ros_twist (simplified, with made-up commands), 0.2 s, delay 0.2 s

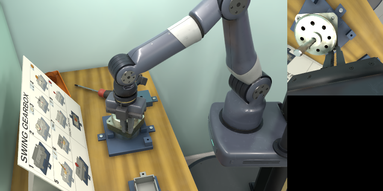R 479 184 84, 0 -1 -100, -95 30 0, 10. Base. Camera 417 885 791, 1 -77 -63, -100 0 -1

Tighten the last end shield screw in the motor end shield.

twist: {linear: {x: -0.009, y: 0.001, z: 0.001}, angular: {x: 0.00, y: 0.01, z: 1.56}}
gripper: {position: 0.025}
cmd_vel: {linear: {x: 0.000, y: 0.000}, angular: {z: 0.00}}
